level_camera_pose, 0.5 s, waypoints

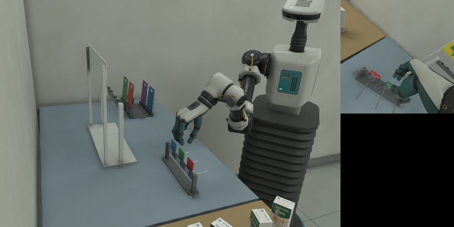R 79 464 914, -11 99 -5, -89 -12 -43, 18, tips 15 30 124, 23 64 126, 6 63 125, -10 40 66, -22 39 60. Base. Camera 606, 2 37 93, 100 -6 0
R520616479489599495411488457018t500500500i500500500m500500500r500500500l500500500 B500500500

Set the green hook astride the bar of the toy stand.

R517621480488599495409487461019l501500500
